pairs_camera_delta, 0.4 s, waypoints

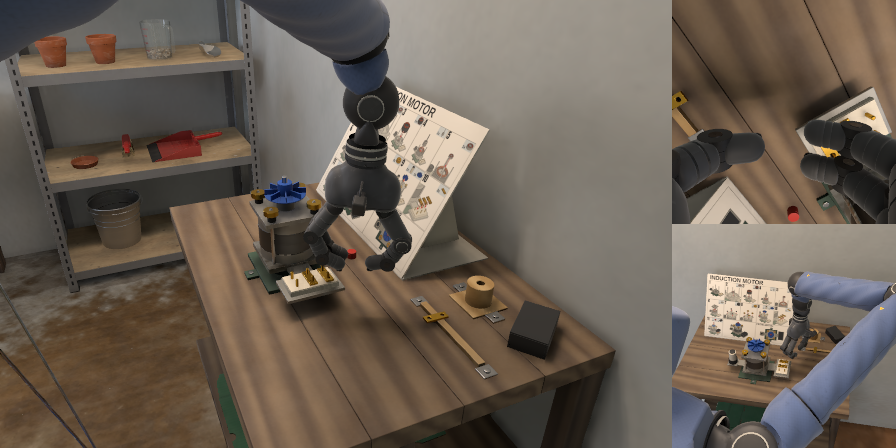R 31 66 844, -6 88 47, -98 -14 13, 29, tips 0 -27 159, 15 25 160, -15 25 160. Base. Camera 542, 0 -88 -47

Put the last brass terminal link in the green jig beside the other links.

position x=+65 y=+21 z=-9 rotation rx=-0.7 ry=+26.6 rz=+12.0 grip=-1 thumb thumb_x=+0 thumb_y=+0 thumb_z=+0 index index_x=+0 index_y=+0 index_z=+0 middle middle_x=+0 middle_y=+0 middle_z=+0 | base forward=+0 left=+0 turn_left=+0.0
